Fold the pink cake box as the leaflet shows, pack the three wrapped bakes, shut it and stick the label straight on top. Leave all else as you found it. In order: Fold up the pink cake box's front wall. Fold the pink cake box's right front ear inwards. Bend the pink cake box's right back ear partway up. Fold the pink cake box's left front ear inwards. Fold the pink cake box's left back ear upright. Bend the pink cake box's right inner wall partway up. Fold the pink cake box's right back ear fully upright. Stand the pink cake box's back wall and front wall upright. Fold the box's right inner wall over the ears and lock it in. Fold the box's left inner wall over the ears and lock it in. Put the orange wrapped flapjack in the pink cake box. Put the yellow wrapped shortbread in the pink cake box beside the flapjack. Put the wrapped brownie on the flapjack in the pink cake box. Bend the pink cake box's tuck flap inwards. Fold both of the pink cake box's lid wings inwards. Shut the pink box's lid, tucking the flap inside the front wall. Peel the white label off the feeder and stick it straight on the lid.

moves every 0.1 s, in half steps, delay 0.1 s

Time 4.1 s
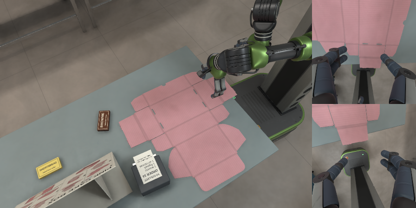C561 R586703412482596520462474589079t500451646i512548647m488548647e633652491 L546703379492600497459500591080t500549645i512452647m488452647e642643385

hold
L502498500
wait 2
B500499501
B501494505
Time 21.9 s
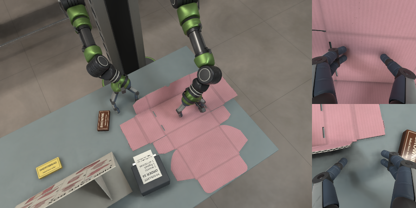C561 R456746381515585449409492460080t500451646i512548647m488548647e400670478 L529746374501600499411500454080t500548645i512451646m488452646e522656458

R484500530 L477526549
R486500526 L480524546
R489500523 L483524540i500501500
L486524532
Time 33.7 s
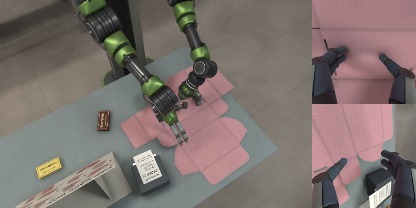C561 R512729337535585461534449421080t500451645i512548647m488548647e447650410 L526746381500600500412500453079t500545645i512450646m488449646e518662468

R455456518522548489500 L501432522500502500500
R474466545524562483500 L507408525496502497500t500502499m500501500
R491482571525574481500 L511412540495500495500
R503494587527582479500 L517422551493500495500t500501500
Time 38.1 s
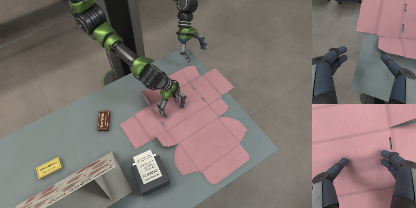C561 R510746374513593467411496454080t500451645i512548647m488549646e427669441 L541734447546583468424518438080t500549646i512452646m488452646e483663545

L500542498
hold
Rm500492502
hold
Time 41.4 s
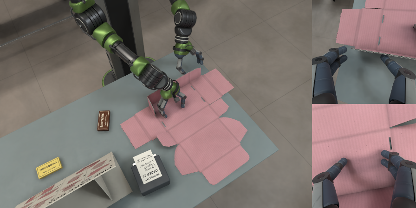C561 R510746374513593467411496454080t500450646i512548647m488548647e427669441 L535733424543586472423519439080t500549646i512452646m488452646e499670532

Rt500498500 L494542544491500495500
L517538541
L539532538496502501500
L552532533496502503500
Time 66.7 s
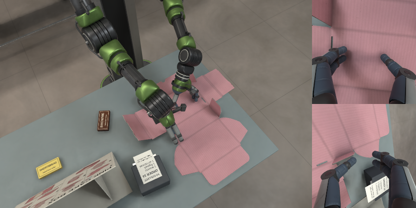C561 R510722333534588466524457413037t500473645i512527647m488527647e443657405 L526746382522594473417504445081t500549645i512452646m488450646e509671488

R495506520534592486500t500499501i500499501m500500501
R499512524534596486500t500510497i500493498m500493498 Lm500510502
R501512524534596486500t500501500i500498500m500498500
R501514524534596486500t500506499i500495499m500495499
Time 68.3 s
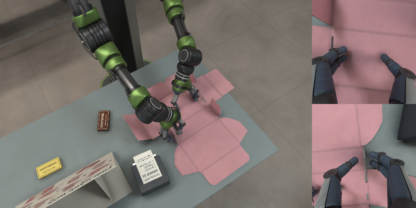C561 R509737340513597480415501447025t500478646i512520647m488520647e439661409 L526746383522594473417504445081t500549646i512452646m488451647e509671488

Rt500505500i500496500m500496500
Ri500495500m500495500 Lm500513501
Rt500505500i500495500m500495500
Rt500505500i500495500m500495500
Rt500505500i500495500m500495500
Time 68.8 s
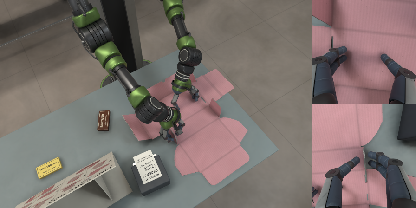C561 R509737340513597480415501447017t500482646i512516647m488516647e439661409 L526746383522594473417504445081t500549646i512452646m488451647e509671488

Rt500505500i500495500m500495500
Rt500505500i500495500m500495500
Rt500505500i500495500m500495500 Lm500514501
Rt500505500i500495500m500495500
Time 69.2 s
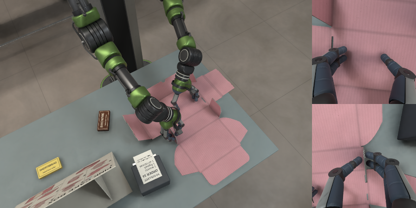C561 R509737340513597480415500447006t500488646i512511647m488511647e439661409 L526746383522594473417504445081t500549646i512452646m488451647e509671488

Rt500505500i500494500m500494500
Rt500503499i500498499m500498499
Rt500506496i500496497m500496497 Lt500496500
Rt500510494i500493496m500493496
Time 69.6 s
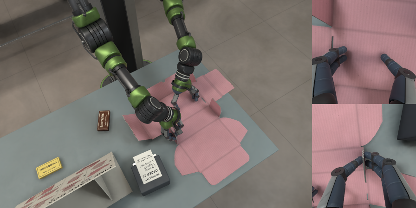C561 R509737340513597480415500447000t500491646i512508647m488508647e439661409 L526746383522594473417504445081t500549646i512452646m488451647e509671488

Rt500509495
Lm500515501
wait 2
R494490511491500495500 Lt500496501
R484478526483500490500
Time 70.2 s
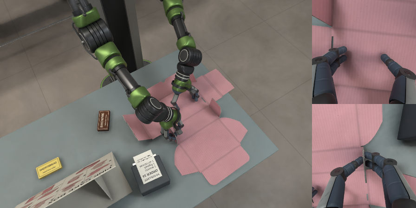C561 R509737340513597480415500447000t500492645i512508646m488508646e439661409 L526746382523594473417504445081t500549645i512452646m488451647e509671488

R476472541476500485500
R471472551474500482500 Lm500516501
R471482551476500485500
R476490545480500487500
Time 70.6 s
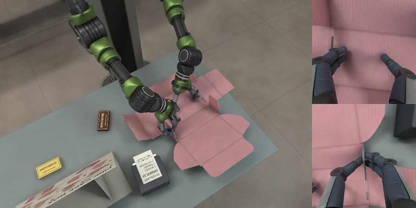C561 R506733345521592467415500447000t500492645i512508646m488508647e431667420 L526746383523594473417504445081t500550645i512452646m488451647e508671488

R479496540483500490500
R481500538485500490500 Lt500495501
R479506536487500490500
R479510536487500490500
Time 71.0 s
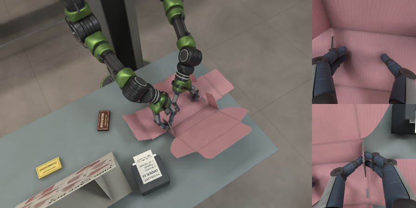C561 R503732350526587458415500447000t500492645i512508646m488508647e423671431 L526746383522594473417504445081t500549645i512452646m488451647e509671488

R479512536487498490500 Lm500517500
R479516536485498492500
R479520534485500492500t500508497m500492496
R482522532487500492500
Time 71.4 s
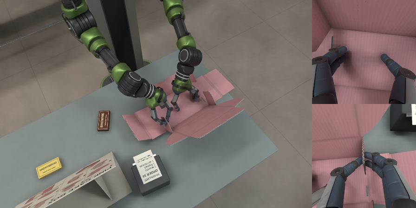C561 R500733355531581451415500447000t500492645i512508646m488508647e417672439 L526746383522594473417504445081t500550646i512452646m488451646e509671488

R482526530487500490500
R482528530487500490500
R479538534483500488500
R479546534480500487500 Lt500494501
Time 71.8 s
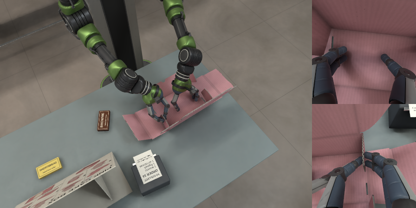C561 R498736360535575444415500447000t500492645i512508646m488508646e412673446 L526746383522594473417504445081t500550646i512452646m488452646e509671488

R482540526
R488530517 Lm500517501
hold
hold
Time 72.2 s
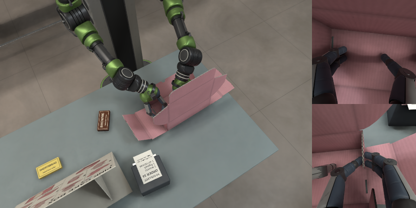C561 R496739363539568438415500447000t500492645i512508646m488507646e408672451 L526746383522594473417504445081t500550646i512452646m488452646e509671488

hold
Lt500494500
R497512504504500503500 Lt500491500i500509500m500513500
R497510504509500505500 Lt500488500i500513500
R498510502513500508500 L501504508500502500500i500512500m500512500
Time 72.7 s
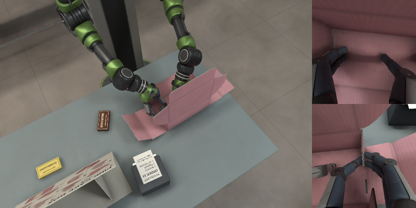C561 R495740363539568438415500447000t500492645i512508646m488507646e408672451 L526746382523594473417504445079t500549645i512456646m488451646e509671488

R500510502517500510500 L506466517501504496500t500488500i500511500
R500508502519500513500 L505430527501508490500t500488500i500505500m500513500
R498506502519500513500m500494498 L502400533500512484500t500494500i500505500m500512500
R497508504515500510500 L497396540499518476500t500495500m500505500
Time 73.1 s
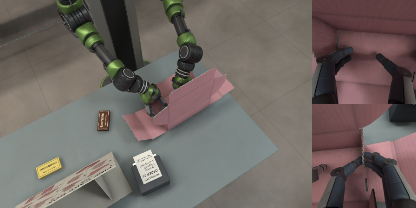C561 R496740363536574444415500447000t500492645i512508646m488507646e409673450 L527740385524593473415506447054t500537645i512468646m488463646e508671491

R497510504 L492408545498524467500t500495500m500505500
R497512504 L489422549498532457500t500495499i500504500m500503500
R497514504 L485436552499538449500t500485496i500511498m500511498
L483450554500544441500t500497500i500502500m500502500
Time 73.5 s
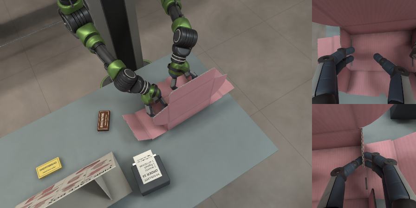C561 R496740363534578447415500447000t500492645i512508646m488507646e410673448 L526725392537587467411522459044t500531645i512471646m488469646e505672500

R497514504 L483462554504548436500t500502501i500497500
L485470552507550434500t500507502i500494501
L485476550509552433500
L487480549513552433500
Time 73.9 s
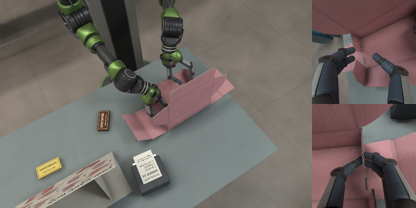C561 R496740363533578447415500447000t500492645i512508646m488507646e410673448 L524718400554572456417553483042t500530645i512471646m488471646e504672512

L488482545515552433500
L492484541517550434500
L493486539519550434500
L497490536521548434500
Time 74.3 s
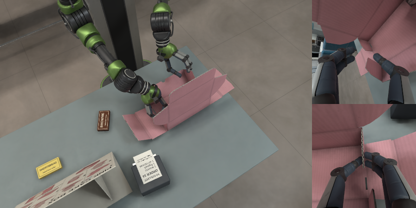C561 R496740363533578447415500447000t500492645i512508646m488507646e410673448 L522715407563553444441580510044t500531645i512470647m488471646e505671521

L500494532525546435500
L502496529527546435500
L502498529527544435500
L505500525529542433500
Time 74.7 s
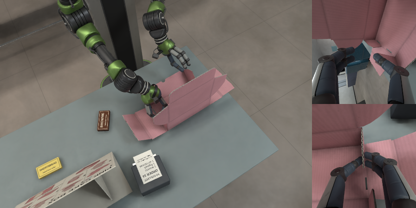C561 R496740363533578447415500447000t500492645i512508646m488507646e410673448 L523714412563538432479592532044t500531645i512470647m488471646e508670527

L507504521531540434500
L510506515533538434500
L510508513533536434500
L513510512535532434500
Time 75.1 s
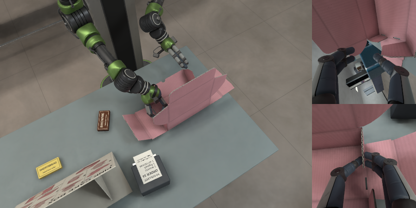C561 R496740363533578447415500447000t500492645i512508646m488507646e410673448 L524714415559527424521585547044t500531645i512470647m488471646e511669530

L515514508537530434500
L518516504539526433500
L520518503539524433500
L520520499541522433500
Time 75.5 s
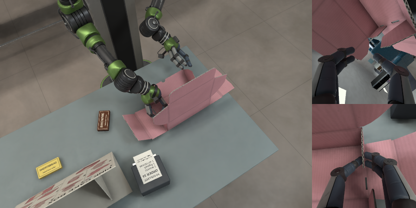C561 R496740363533578447415500447000t500492645i512508646m488507646e410673448 L526716416555522419558560556044t500531645i512470647m488471646e512669530

L523524495543518435500
L525526491545514435500
L526528489547512434500
L521524491540510445500
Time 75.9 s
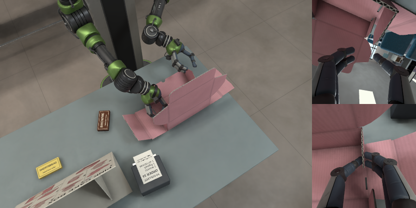C561 R496740363533578447415500447000t500492645i512508646m488507646e410673448 L530720415554522419579520558044t500531645i512470647m488471646e510670526

L513516496525506465500
hold
hold
L500500500
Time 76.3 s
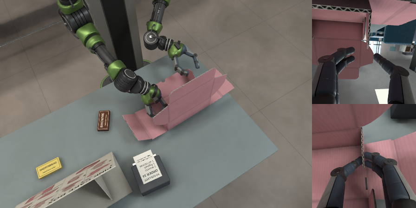C561 R496740363533578447415500447000t500492645i512508646m488507646e410673448 L532722414556522420583496556044t500531645i512470647m488471646e509671522

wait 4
L498498502
hold
hold
hold
Rt500512494i500491496m500492497 L500500498t500496500i500504500m500504500
Rt500519489i500485493m500486494 L503504496500498498500t500495500i500505500m500505500
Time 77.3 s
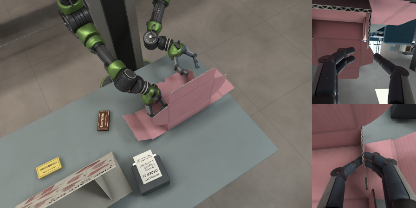C561 R496740363533578447415500447000t500492645i512508646m488507646e410673448 L532722414556522420583496556044t500531645i512470647m488471646e509671522

Rt500525485i500480490m500481491 L510516485t500495500
L518528474t500495500i500505500m500505500
R497514504 L523536465500500500500i500502500m500502500
R497516504 L523538463t500490497i500508498m500508498
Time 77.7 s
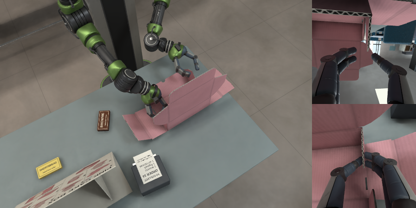C561 R496740363533578447415500447000t500493644i512507646m488507646e410673448 L533724412556521420582495557033t500526645i512475646m488476646e508672519

R497520504 L523534465t500497500i500502500m500502500
R496522503 L521528466502500502500t500493498i500506499m500506499
L518522470509500505500t500504501i500498501m500498501
L516516474517500510500t500504501
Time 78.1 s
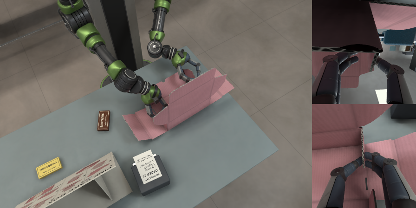C561 R496741363534578447415500447000t500493644i512507646m488507646e410673447 L537730406556522420582495557022t500519644i512480646m488480646e505672512

L515514476522500515500
L513510478526500518500
R497522506 L513510478526500518500
L513510478526500518500
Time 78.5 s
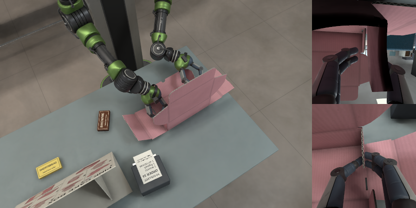C561 R496741363534578446415500447000t500493644i512507646m488507646e410673447 L540733402555533423582495556027t500523645i512478646m488479646e504673510

L513514480526500518500
L513516480526500518500
L513518481526500518500
L513518481526500518500
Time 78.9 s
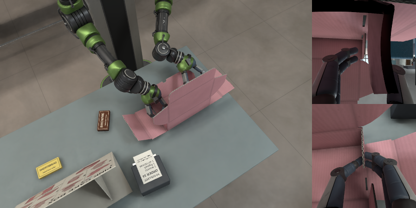C561 R496741363534577446415500447000t500493644i512507646m488507646e410673447 L541735399550549429583495555028t500523645i512478646m488479646e504673507

L513518481528500518500
L513518481526500518500
L513514480519500513500
L513510481
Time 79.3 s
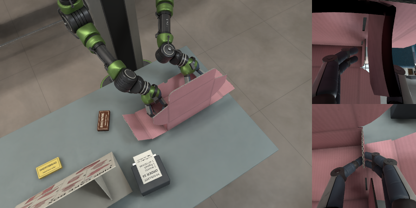C561 R496741363534577446415500447000t500493644i512507646m488507646e410673447 L543738397545564437584495555028t500523645i512478646m488478646e504673502

L513506480
L511504481
L508502487
hold
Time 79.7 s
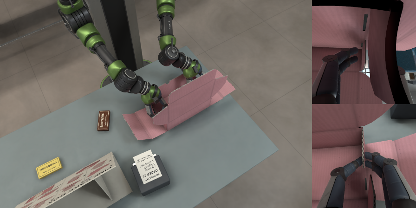C561 R496741363534577446415500447000t500493644i512507646m488507646e410673447 L545740394543568440584495554028t500523645i512478646m488478646e504672498

L503500496
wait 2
R496524503
R496526503
R496530503
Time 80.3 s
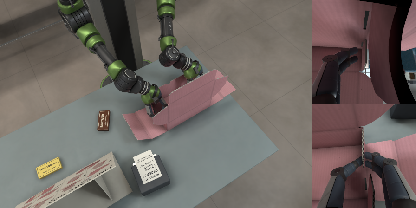C561 R496741363534577446415500447000t500493644i512507646m488506646e410673447 L546740393543568440584495554028t500523645i512478646m488478646e504672497

R495532505
R495534505
R495536505
L503502494
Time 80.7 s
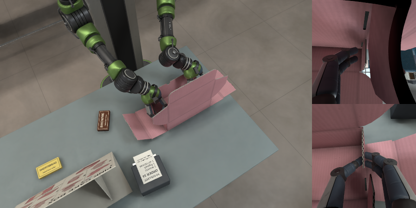C561 R496741363534577446415500447000t500493644i512507646m488506645e411673447 L546740393543567440584495554028t500523645i512478646m488478646e504672497

L505502491502502500500
L508504487
L510504485502504500500
L510504485
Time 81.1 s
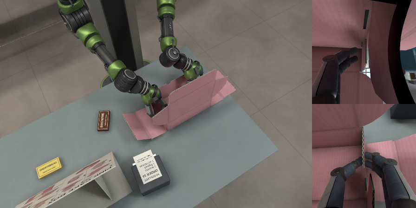C561 R496741363534577446415500447000t500493644i512507646m488506645e411673447 L546740392542568440584495554028t500523645i512478646m488478646e504672496

L510504485500504500500
L508504487
R495536505
hold
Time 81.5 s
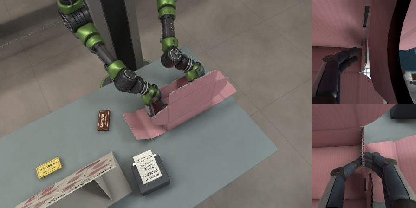C561 R496741363534577446415500447000t500493644i512508646m488506645e411673447 L547740391541569440585495552028t500523645i512478646m488478646e505672495

hold
L503504496
hold
L503506494498502500500t500495500i500505500m500505500
R495540505 L505508493
R495542505 L508512489498504498500i500505500
L508514487498504498500t500495500i500505500m500505500
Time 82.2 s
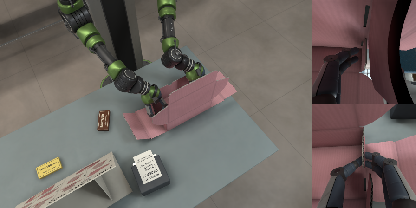C561 R496741363534577446415500447000t500493644i512508646m488506645e411673447 L547740390540569440585495552022t500520645i512481647m488481646e505672494

L510518487498506498500t500495500i500505500m500505500
L510520485496506497500t500495500i500505500
R495540505507498505500 L512522487t500495500i500505500m500505500
Lt500495500i500505500m500505500
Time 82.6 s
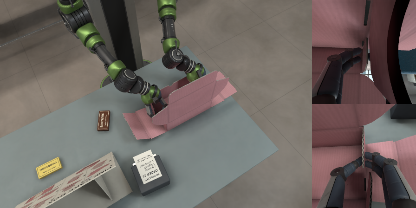C561 R496741363534576445415500447000t500493644i512508646m488506645e411673447 L548741389539570440587495550011t500514645i512486647m488487646e505672493

Lt500495500i500505500m500505500
Lt500495500i500505500m500505500
Lt500500501i500505500m500505500
Lt500495498i500504499m500503499
